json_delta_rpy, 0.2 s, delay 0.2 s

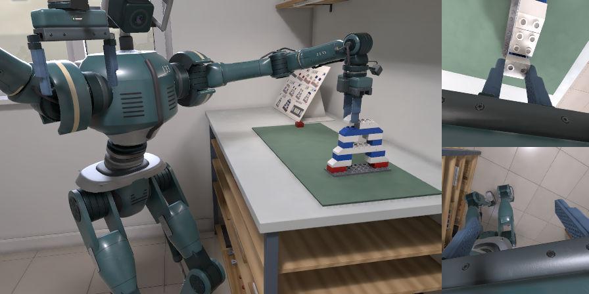R 315 -273 1194, 0 0 -100, 0 -100 0, 110. L 500 444 1021, -1 0 -100, 82 -58 -1, 31. Base. Camera 921 -542 1266, -67 68 -31, 72 69 -4

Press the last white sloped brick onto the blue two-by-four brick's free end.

{"left": {"grip": 0.00}}
